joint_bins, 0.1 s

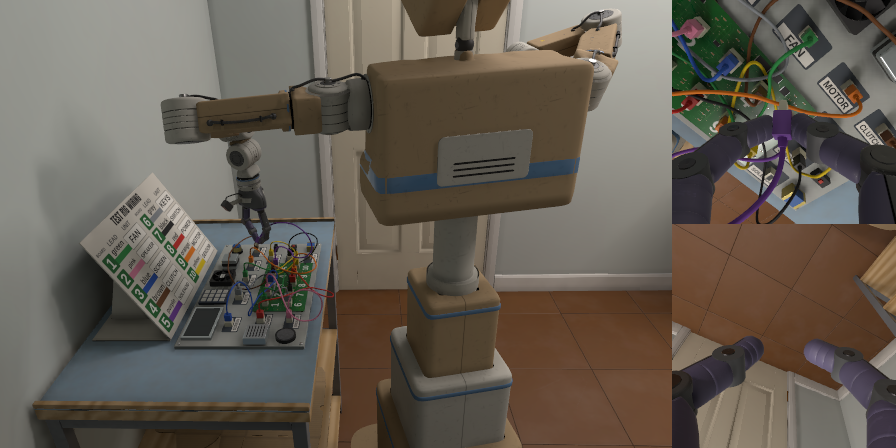R joints 112 42 -113 136 -71 -4 76, 321 -253 232, 17 4 -98, -26 97 0, 26, tips 0 -21 146, 0 21 147. L joints 95 90 -116 124 -71 -10 -20, 214 462 133, 1 -4 -100, 79 62 -2, 5, tips 0 10 145, 0 -11 145. Torso joints 659. Base. Camera -1027 427 772, 89 -12 -45, -16 -99 -5

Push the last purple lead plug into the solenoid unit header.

128 128 128 128 128 128 128 52 128 128 128 128 128 128 127 127 129 117 137 143 101 0 128 128 128 128 128 128 128 128 128 128
